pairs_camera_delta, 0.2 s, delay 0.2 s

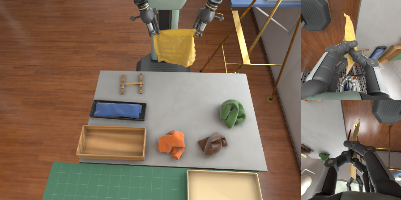R 22 -380 1252, 35 65 68, 5 -74 67, 0, tips 0 2 142, 23 -7 143, 0 14 150, -23 -8 143. L 261 -376 1241, -31 64 70, -5 72 -69, 0, tips 0 3 144, 23 6 143, 0 -11 150, -23 4 145. Base. Camera 1870, -4 -54 -84

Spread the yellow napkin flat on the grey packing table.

R: position x=+1 y=+23 z=+32 rotation rx=+0.4 ry=-1.4 rz=+1.5 thumb thumb_x=+0 thumb_y=+10 thumb_z=-6 index index_x=+0 index_y=+0 index_z=+0 middle middle_x=+0 middle_y=-19 middle_z=-7 ring ring_x=+0 ring_y=-1 ring_z=-1 | L: position x=+1 y=+23 z=+32 rotation rx=+0.3 ry=+1.8 rz=-1.2 thumb thumb_x=+0 thumb_y=-15 thumb_z=-8 index index_x=+0 index_y=-1 index_z=+0 middle middle_x=+0 middle_y=+19 middle_z=-8 ring ring_x=+0 ring_y=+4 ring_z=-2 | base forward=+0 left=+0 turn_left=+0.0
